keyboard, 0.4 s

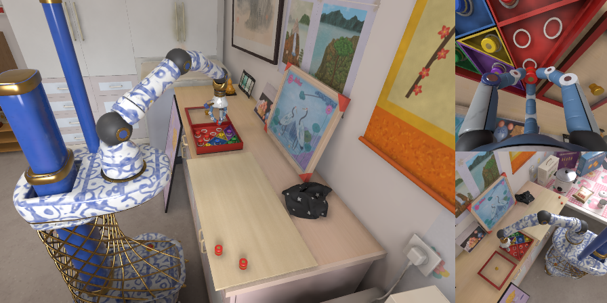R -22 653 1252, -1 100 4, -25 -4 97, 19, tips 0 -18 146, 15 9 146, -15 8 146. Base. Camera 723, 2 56 83, 100 -4 0

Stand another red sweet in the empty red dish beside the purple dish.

> d3 f21 x15
